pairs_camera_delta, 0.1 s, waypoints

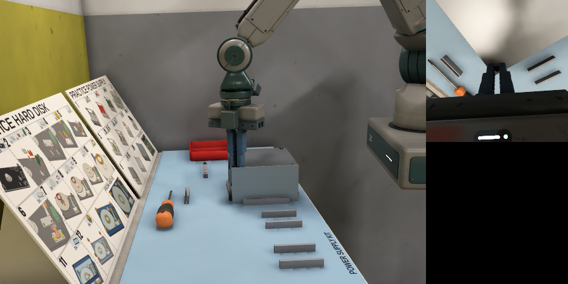R 52 39 922, 3 97 23, 89 8 -44, 7. Base. Camera 369, -3 -97 -24

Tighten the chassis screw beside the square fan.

position x=-1 y=+0 z=+0 rotation rx=+1.0 ry=+29.1 rz=+7.1 grip=-7 | base forward=+0 left=+0 turn_left=+0.0
